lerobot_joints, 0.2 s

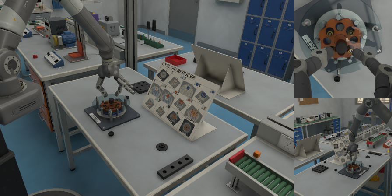R joints -13 37 -37 118 29 39 -8, 514 -150 132, 3 -3 -100, 61 -79 4, 37, tips 0 -31 175, 30 122 159, 0 29 178, -30 120 161. Torso joints 833. Base. Camera -371 -853 722, 77 41 -48, 48 -88 2
{"j1.pos": -13.2, "j2.pos": 37.5, "j3.pos": -36.7, "j4.pos": 118.3, "j5.pos": 28.6, "j6.pos": 39.5, "j7.pos": -8.3, "grip.pos": 24, "thumb_x.pos": 0.0, "thumb_y.pos": -31.1, "thumb_z.pos": 175.4, "index_x.pos": 30.3, "index_y.pos": 122.1, "index_z.pos": 159.4, "middle_x.pos": 0.0, "middle_y.pos": 28.8, "middle_z.pos": 178.1, "ring_x.pos": -30.3, "ring_y.pos": 120.4, "ring_z.pos": 160.8, "t1.pos": 833.2, "forward.pos": 0.0, "left.pos": 0.0, "turn_left.pos": 0.0}

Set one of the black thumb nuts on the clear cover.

{"j1.pos": -11.1, "j2.pos": 38.0, "j3.pos": -33.9, "j4.pos": 114.1, "j5.pos": 23.9, "j6.pos": 42.0, "j7.pos": -15.4, "grip.pos": 25, "thumb_x.pos": 0.0, "thumb_y.pos": -32.5, "thumb_z.pos": 175.4, "index_x.pos": 30.3, "index_y.pos": 124.6, "index_z.pos": 157.2, "middle_x.pos": 0.0, "middle_y.pos": 29.1, "middle_z.pos": 178.1, "ring_x.pos": -30.3, "ring_y.pos": 125.6, "ring_z.pos": 156.4, "t1.pos": 833.1, "forward.pos": 0.0, "left.pos": 0.0, "turn_left.pos": 0.0}
